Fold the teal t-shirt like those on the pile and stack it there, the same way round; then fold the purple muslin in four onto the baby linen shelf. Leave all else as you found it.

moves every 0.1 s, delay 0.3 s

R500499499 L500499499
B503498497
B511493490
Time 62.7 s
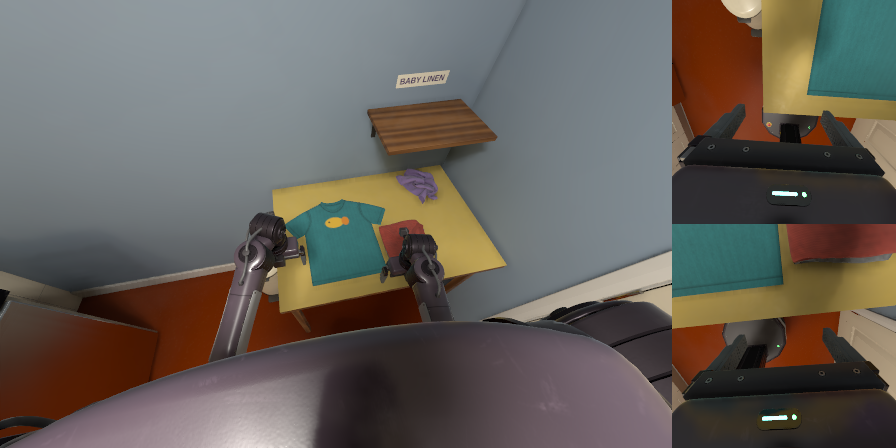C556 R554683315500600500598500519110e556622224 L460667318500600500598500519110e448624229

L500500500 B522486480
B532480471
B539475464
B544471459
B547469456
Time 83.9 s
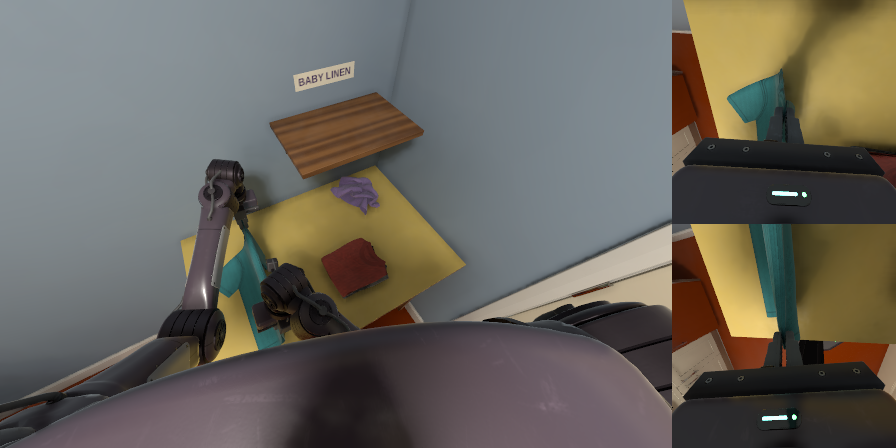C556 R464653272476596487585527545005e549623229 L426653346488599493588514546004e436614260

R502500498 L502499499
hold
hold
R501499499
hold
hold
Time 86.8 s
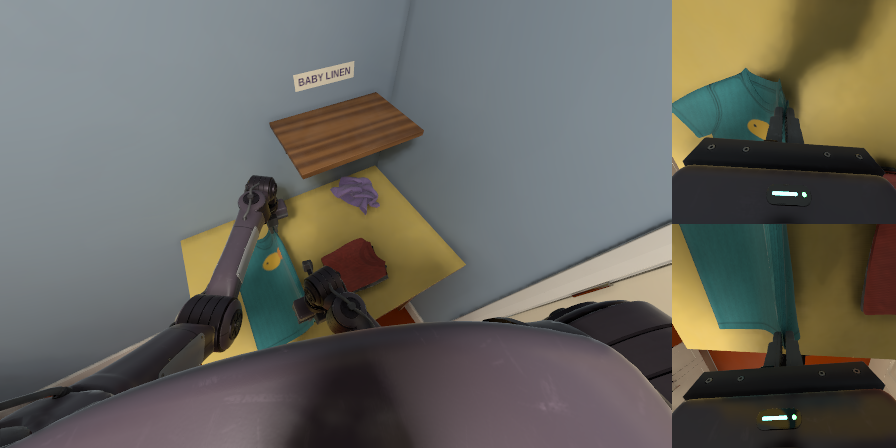C556 R484673281481598490587522545005e557621221 L445673355493600497589508546004e444611266

R510511504501500499500 L510510504501500499500
R510511503501500498500 L509510503501500499500
R510510503501500498500 L509510503501500498500
R509509503 L509509502
R508509503501500499500 L508508502501500499500
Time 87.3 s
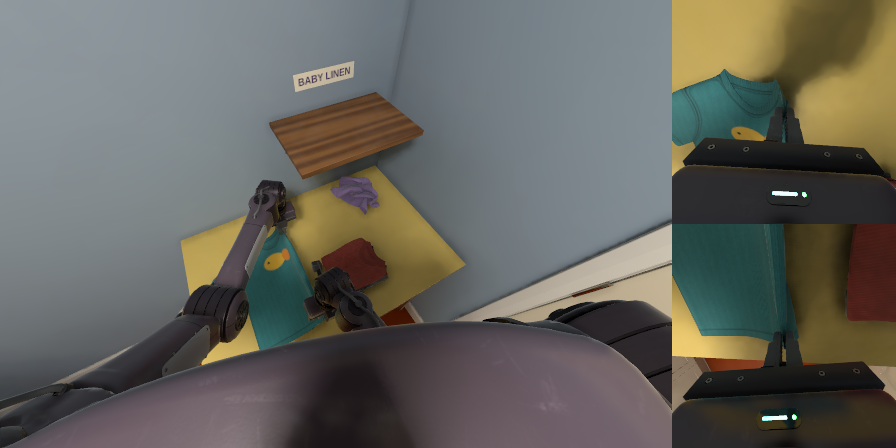C556 R490681284484598492587518546005e559621220 L451681358496600498589505546004e447607270

R507508502 L507507502501500499500
R507507502501500499500 L507507502501500499500
R506507502500500498500 L506506502501500499500
R506507502 L505506501501500499500
R505505501 L504505501
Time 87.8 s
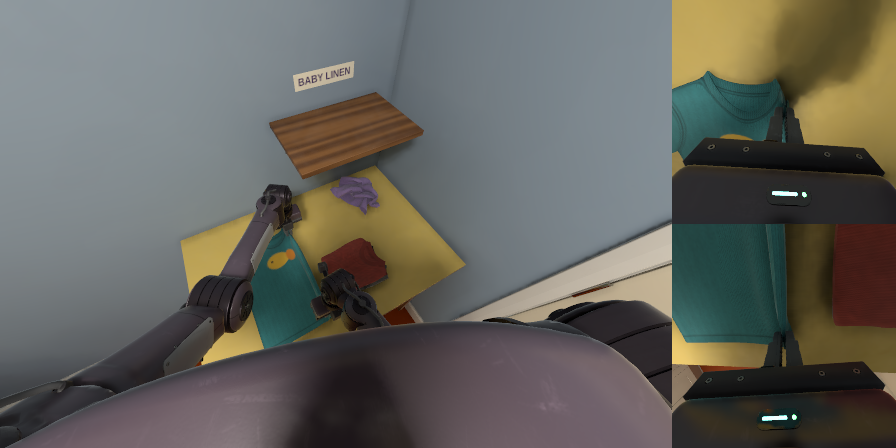C556 R494685286486599493587516546005e560620220 L455686359498600499589502546004e449605273

R503502500501500500500 L503502500
hold
R500500499
hold
hold
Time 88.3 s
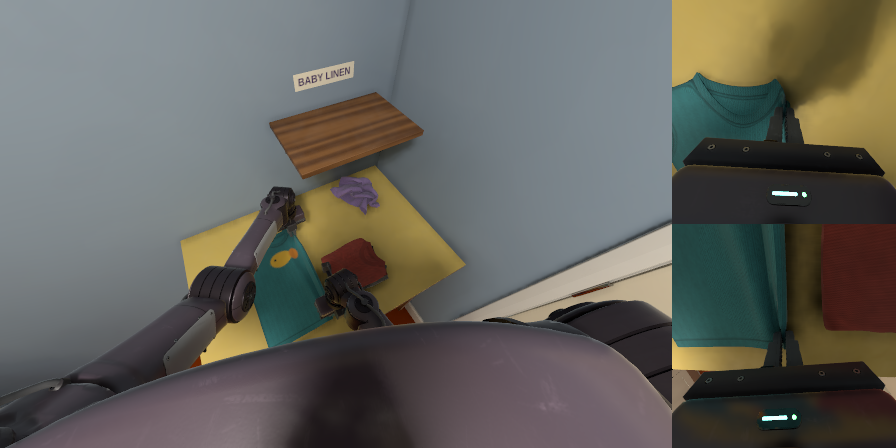C556 R497689287487599494588514546005e560621221 L458689361499600500589501546004e450602276

hold
L499499499
R499500500 L498499499
hold
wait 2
R500500499
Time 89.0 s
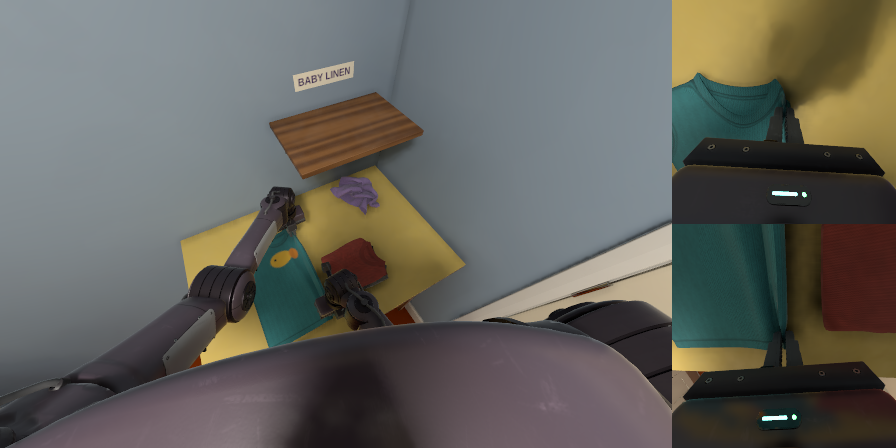C556 R497689288487599494588514546005e560621221 L458689361499600500589501546004e450602276

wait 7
R501500499500500500540 L501498499500500500540
R501499499 L501498499500500500540
R501498500 L501498499500500500540
R501498500 L501497499500500500540
R501498500 L502497499501500500527
R502498500 L502497499
hold
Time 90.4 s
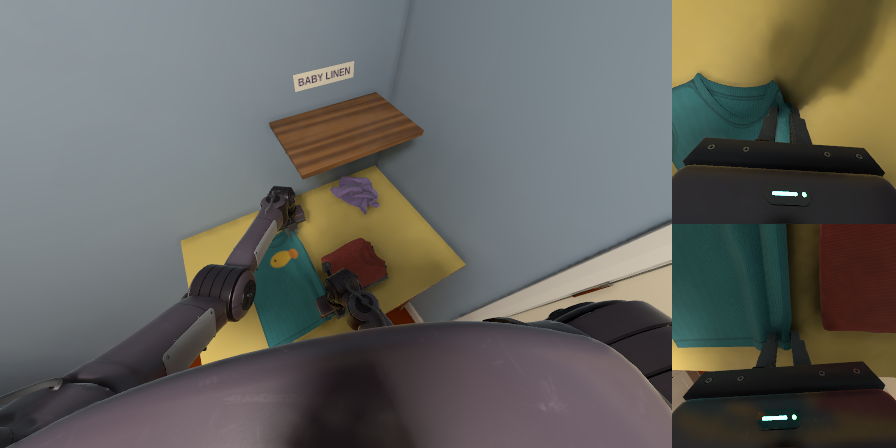C556 R497688288487599494588514546026e560621221 L458689361499600500589501546025e450601276

hold
hold
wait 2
R500493499500500499500 L500493498
R500487499501500498500 L500486497500500499500
R499484499501500498500 L499483497
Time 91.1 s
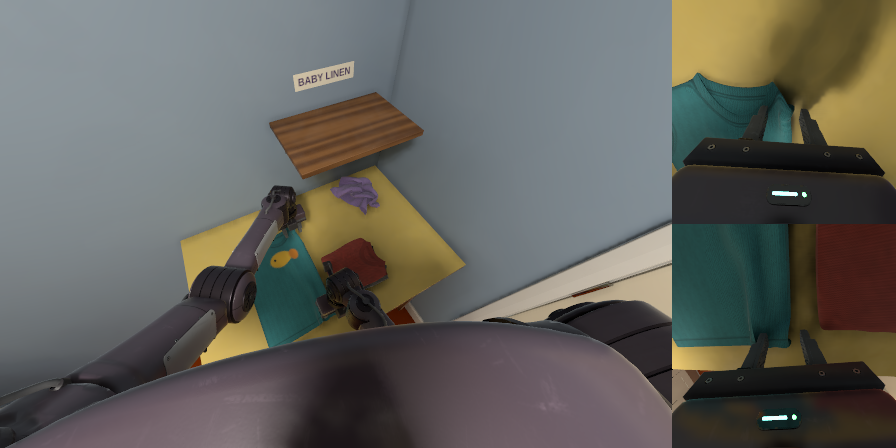C556 R498688288487599494588514546045e560621221 L458688361499600500589501546045e450602276

R498482499501500498500 L498482497
R498483498501500497500 L497483496
R497486498501501497500 L497485496
R495491498502501497500 L495490495499500500500
R493496496501500497500 L493495494
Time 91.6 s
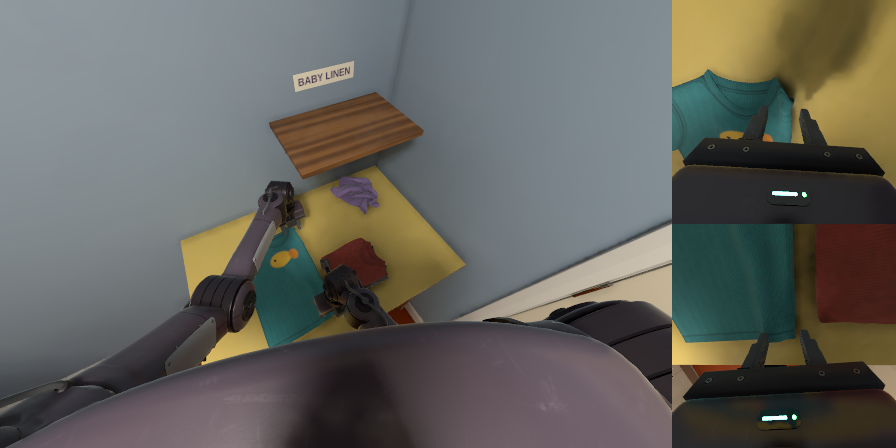C556 R497681288490599495588511546045e563621224 L458681361500600500589500546045e450605272

R489499493501500498500 L489499492
R483499491501500499500 L484499490
R478499489501500498500 L478499487
R473500487 L474499485
R470500485501500499500 L472500484
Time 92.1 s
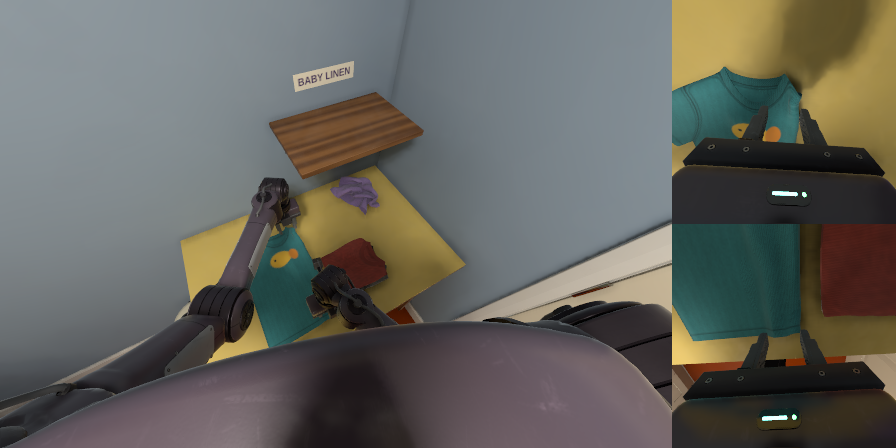C556 R493677286496600498589505546045e567623233 L454677357500600499589500546045e447610267

R469499484501500499500 L471500483
R470499484 L471500483
R471500485500500499500 L472499484
R473499486 L475499485
R477499488501500499500 L478499487
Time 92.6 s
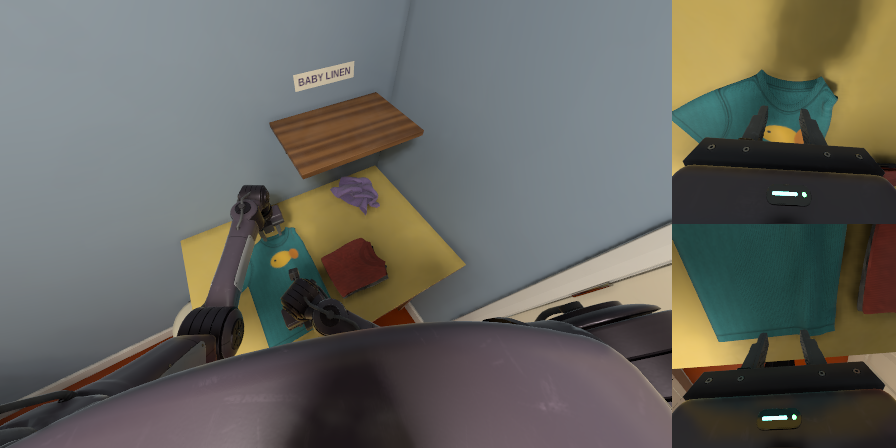C556 R478677278499600499589501546045e560624243 L439677350500600500589500546045e443615258

R487499492 L487499493
hold
hold
hold
L501499499
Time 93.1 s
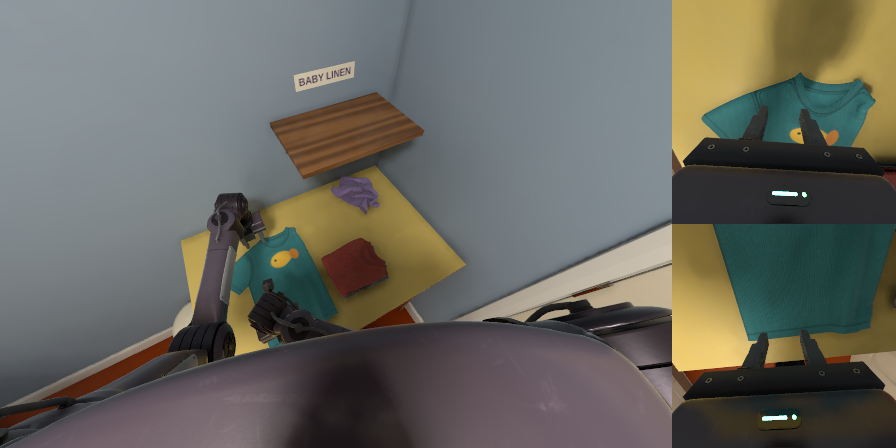C556 R466677273501600500589499546045e553624247 L428677344501600500589500546045e441617254

hold
R500502499 L500502499
R501507498 L500506499
R501511498 L499509499
R501513497500499501500 L499512500501500500500
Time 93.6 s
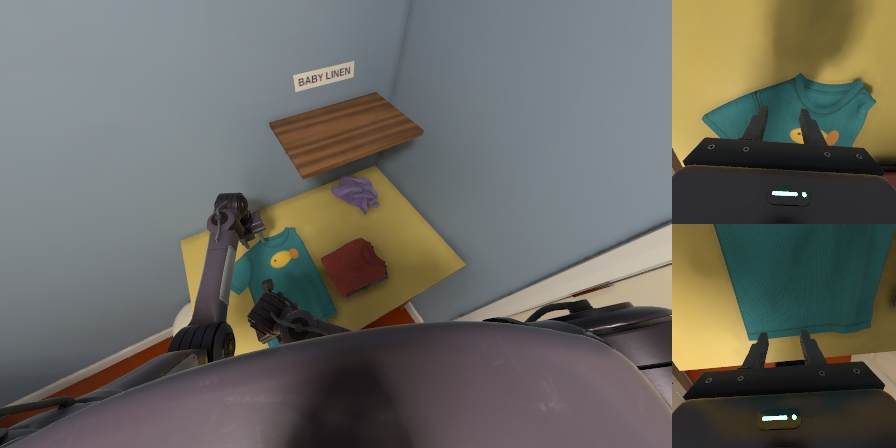C556 R466677273501600500589499546045e552624246 L428677344500600499589500546045e440617254

R500514497 L498514500
R500515497 L498515499
R500513497 L498513499
R501512498 L499511499
R501508499 L500507499
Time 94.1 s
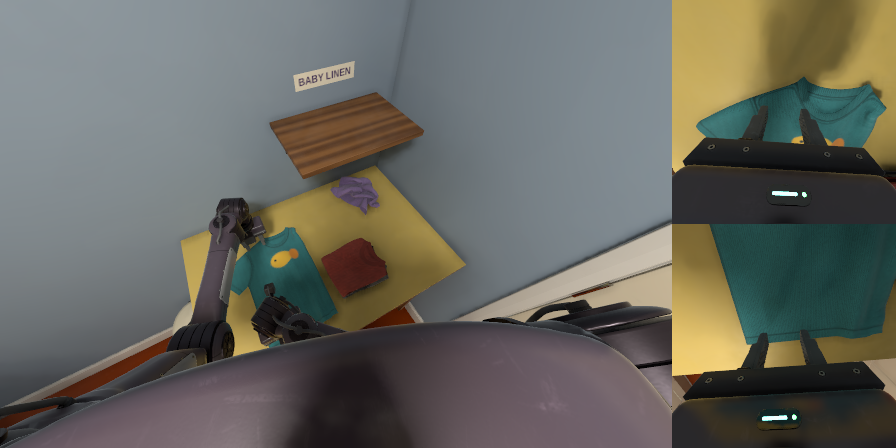C556 R466683272500600500589500546045e552624245 L427683344500600500589500546045e440617255

R501503499
hold
L501499499
hold
hold
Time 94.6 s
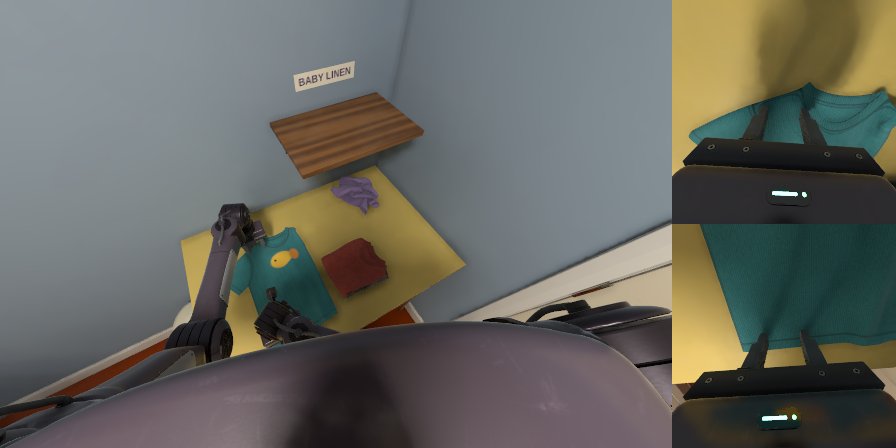C556 R466689271500600500589500546045e552624244 L426689344500600500589500546045e439617255

hold
R501499500 L502499500
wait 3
R501500499 L501500499
R501503499 L501503499
R501505499499500500500 L501505499
R501506500 L501506499
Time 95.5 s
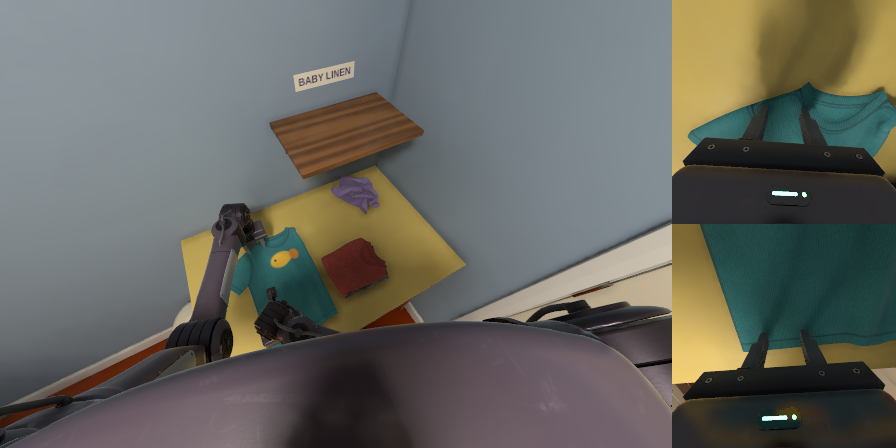C556 R466689271500600500589500546045e552624244 L426689344500600500589500546045e439616256

R501505499 L501506499
L501505499
R501503499500500500497 L501504499
R501503499500500500509
R501503499500500500490 L501503498
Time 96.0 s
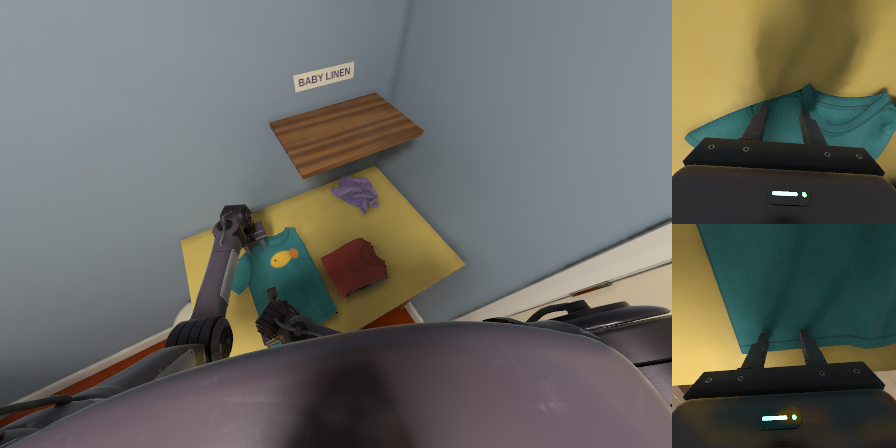C556 R466691272500600500589501546045e551624244 L426690345500600501589500546045e439616257

R501502499500500500509
R501502499500500500490
R501502499500500500506
hold
hold
